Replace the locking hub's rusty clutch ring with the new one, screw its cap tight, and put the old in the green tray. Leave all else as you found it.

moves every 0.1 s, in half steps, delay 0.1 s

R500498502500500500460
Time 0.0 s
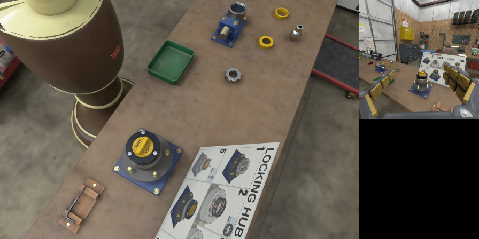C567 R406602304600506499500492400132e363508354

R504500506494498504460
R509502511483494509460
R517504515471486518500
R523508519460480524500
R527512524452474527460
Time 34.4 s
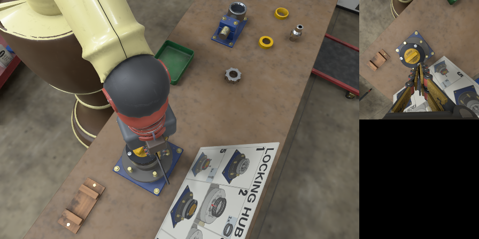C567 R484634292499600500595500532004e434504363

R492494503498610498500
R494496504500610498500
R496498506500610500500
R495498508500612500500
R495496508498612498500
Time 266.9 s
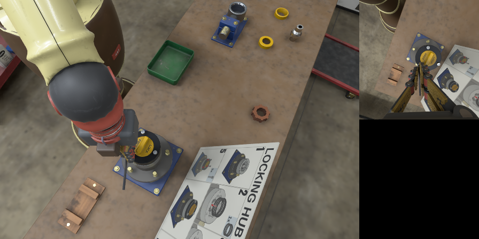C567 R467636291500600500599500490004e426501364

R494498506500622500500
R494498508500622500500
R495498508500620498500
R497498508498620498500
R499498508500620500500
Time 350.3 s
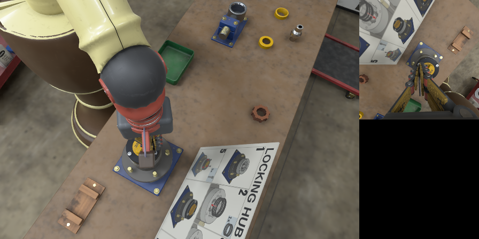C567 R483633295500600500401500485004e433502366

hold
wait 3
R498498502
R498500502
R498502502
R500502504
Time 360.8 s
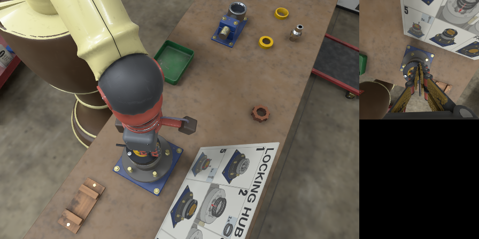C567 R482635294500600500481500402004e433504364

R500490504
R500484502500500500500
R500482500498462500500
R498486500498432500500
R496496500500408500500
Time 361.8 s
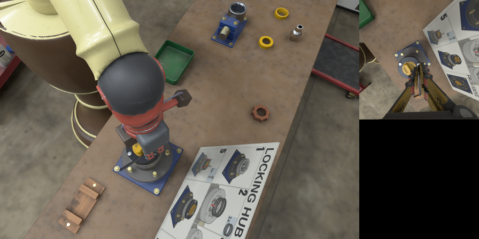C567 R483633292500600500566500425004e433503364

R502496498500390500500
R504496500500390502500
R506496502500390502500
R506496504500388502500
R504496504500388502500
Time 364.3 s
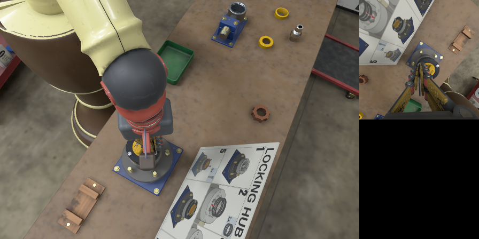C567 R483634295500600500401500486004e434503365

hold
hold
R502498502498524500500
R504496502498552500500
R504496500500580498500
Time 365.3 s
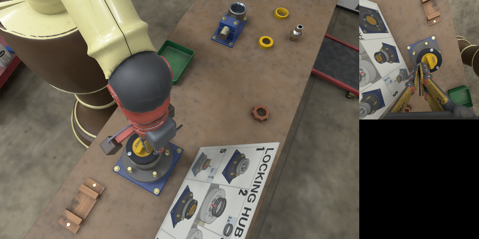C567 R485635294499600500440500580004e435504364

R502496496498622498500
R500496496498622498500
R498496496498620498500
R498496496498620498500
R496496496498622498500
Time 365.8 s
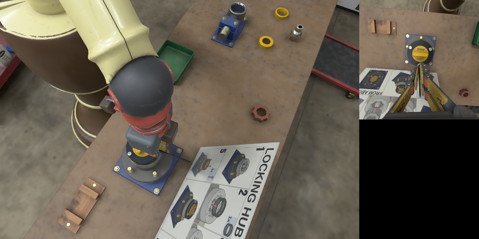C567 R485635293499600500545500589004e435505363

R496496498498622498500
R494496500498620498500
R494496500498620498500
R494496502498620498500
R494496504498622498500
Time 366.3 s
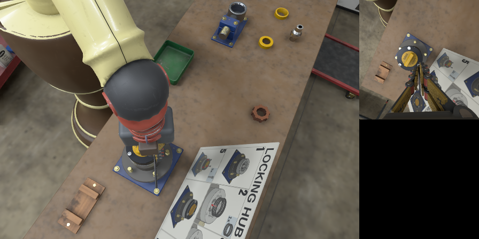C567 R484635292500600501600500499004e435505363

R494496504498622498500
R496496506498620498500
R495496508498620500500
R497496508498622500500
R499496508500622498500
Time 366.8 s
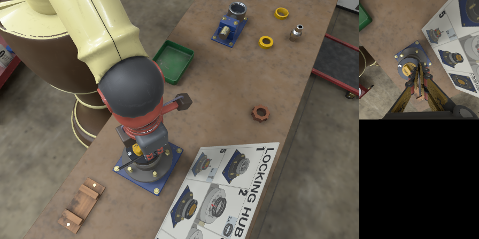C567 R482635293500600500543500410004e434504363

R499496508500616498500
R501496508500598498500
R502496506498574500500
R502490504498538500500
R500484502500500498500
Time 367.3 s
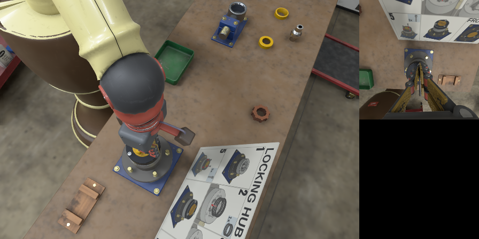C567 R482635294499600500459499409004e434504364

R500482500500460498500
R498488500500430500500
R496496500500410502500
R498498498500396500500
R500496496500390500500
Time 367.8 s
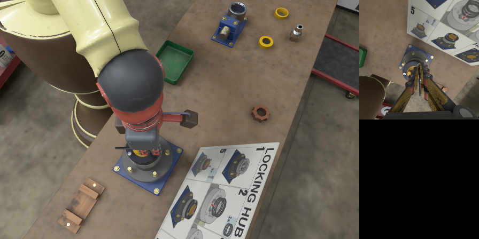C567 R482634293500600500511500401004e433503365

R500496496500390502500
R502496498500390502500
R504496500500390502500
R504496500500390500500
R504496500500390500500
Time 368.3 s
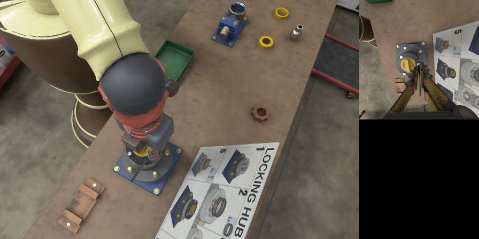C567 R483633292500600499590500457004e434504364

R504496502500390502500
R504496504500390502500
R504498504500390502500
R504496504500390500500
R502496506500388500500
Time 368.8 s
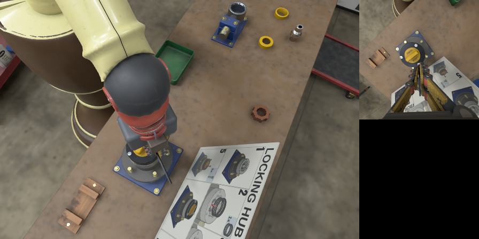C567 R485634292500600500584500554004e434504364

R501496508500388502500
R501496508500390502500
R501496508500390502500
R499496508500390500500
R497496508500390500500
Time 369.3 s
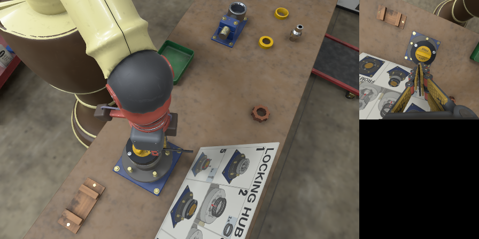C567 R485633293500600500498500600004e435504364

R495496508500390500500
R495496508500390502500
R495496508500390502500
R496496506500390502500
R494498506500396500500
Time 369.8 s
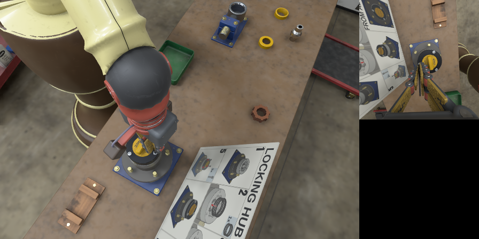C567 R485633294500600500414500552004e434503365

R494498506500406500500
R494498504500428500500
R496498502500452500500
R498500502500474500500
R498502502
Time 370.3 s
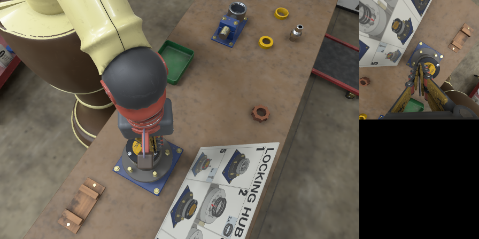C567 R484634295500600500401500487004e434503365

R498504504
R498504504
hold
hold
R498502504502516500500
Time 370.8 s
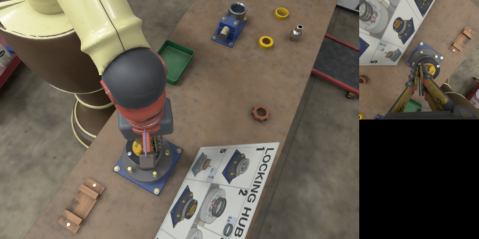C567 R483634295500600499401500485004e434503365

R498502504500526500500
R496502504500508500500
R496502504500480502500
R496502504502466502500
R498502504500468500500
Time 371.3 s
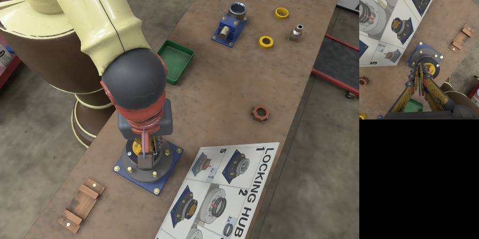C567 R483635295500600500401500485004e434503365

R498498502500494500500
R500498502498518500500
R500498502500520500500
hold
hold
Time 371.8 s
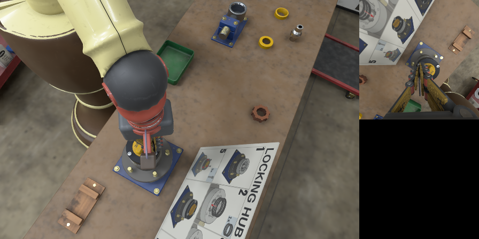C567 R483635295500600500401500486004e434504365

R500496502498524500500
R502496502498552500500
R504496502498578498500
R504496500500598498500
R506496498500612498500
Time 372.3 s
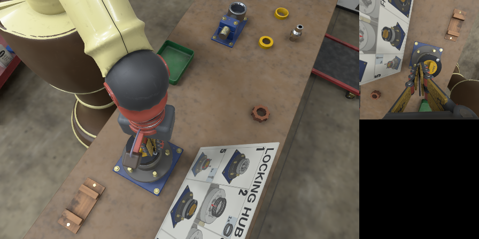C567 R484635295500600500404500529004e434504365

R504496498500618498500
R504496496498620498500
R502496496498620498500
R500496496498620498500
R500496496498622498500
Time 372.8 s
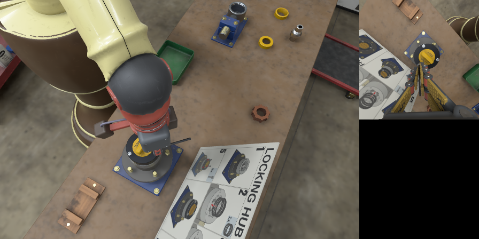C567 R485635294500600500481500598004e435504364

R498496496498622498500
R496496496498620498500
R496496496498620498500
R494496498500620498500
R494496500498622498500
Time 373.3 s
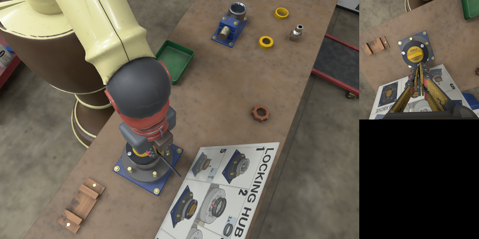C567 R484635292500600500579500561004e435505363

R494496500498622498500
R494496502498620500500
R494496504500620500500
R494496506498620498500
R494496506498622498500
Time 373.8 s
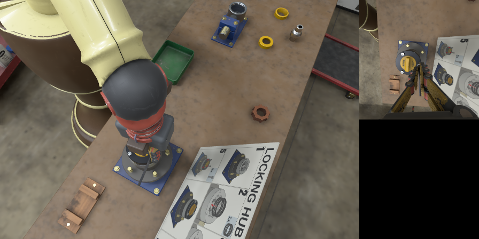C567 R483635292499600501590501456004e434505363

R495496508498622498500
R495496508500620500500
R497496508500620500500
R499496508500618498500
R499496508498600498500
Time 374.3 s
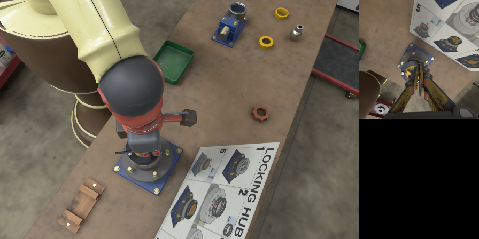C567 R482636293500600500501500400004e434504364

R502496506498574500500
R500490504500536500500
R500484502500500500500
R498484500500462498500
R498490500500432500500
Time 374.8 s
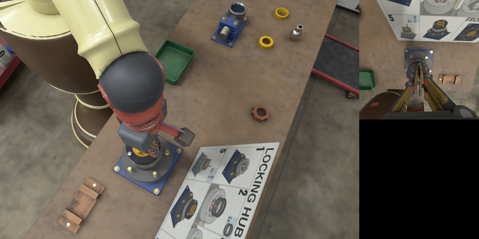C567 R482634294500600500464500407004e433503365

R496496500500408500500
R498496498500396502500
R500496498500390502500
R502496498500390502500
R502496498500390500500
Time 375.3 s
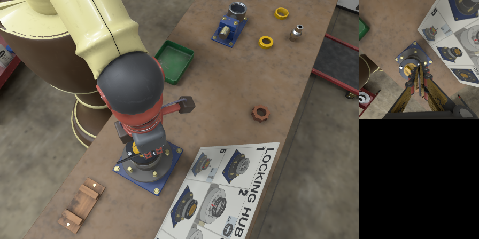C567 R482634292500600500550500413004e433503364

R502496498500390500500
R502496500500390502500
R504498502500390502500
R506498502500390502500
R506496502500390500500
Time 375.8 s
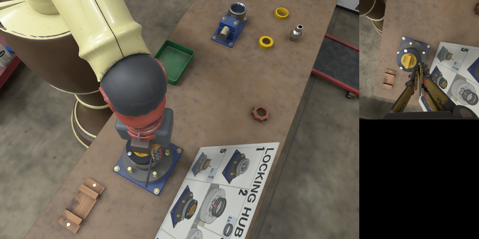C567 R483634292500600500600500496004e434504364

R504496504500390500500
R502496504500388502500
R502496506500388502500
R503496508500390502500
R501496508500390500500
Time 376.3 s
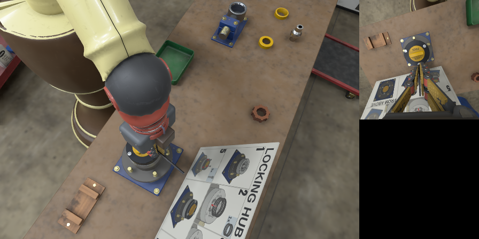C567 R485634292500600500556500583004e434504364

R499496508500390500500
R497496508500390502500
R497496508500390502500
R497496508500390502500
R497496508500390500500
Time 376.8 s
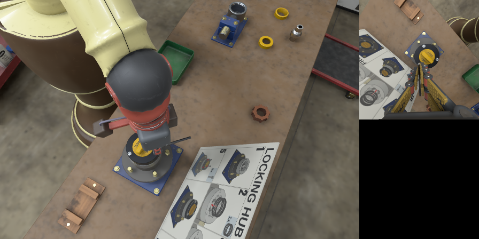C567 R485634294500600500459500591004e434503365

R495496508500388500500
R494496506500390502500
R494496506500398502500
R494498506500408500500
R494498504500428500500
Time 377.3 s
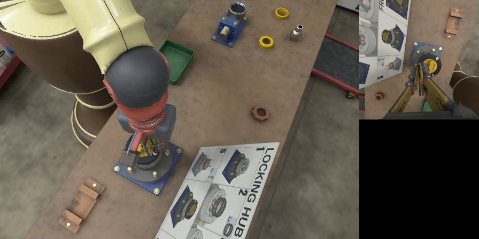C567 R484634295500600500402500517004e434503365

R496498502500450500500
R498500502500474500500
R498504502
R498504502500498500500
R500504502
